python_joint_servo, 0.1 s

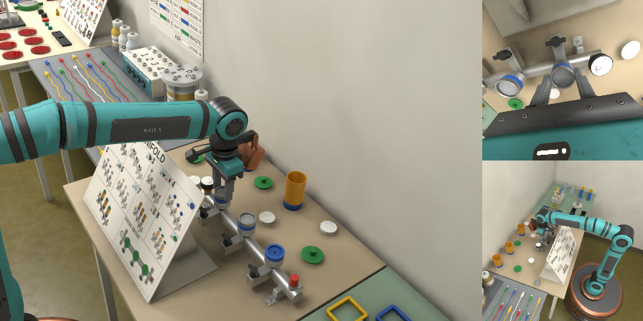R joints 49 -1 103 0 78 -4, 442 -441 116, 0 0 -100, 71 70 0, 45. Base. Camera -437 -614 901, 79 12 -61, 19 -98 5
arm.servo_j([0.859, -0.016, 1.802, -0.001, 1.356, -0.068])
arm.gripper.move(0.045)
base.move(0.000, 0.000, 0.000)

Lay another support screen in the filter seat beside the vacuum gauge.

arm.servo_j([0.858, -0.016, 1.806, -0.001, 1.352, -0.068])
arm.gripper.move(0.042)
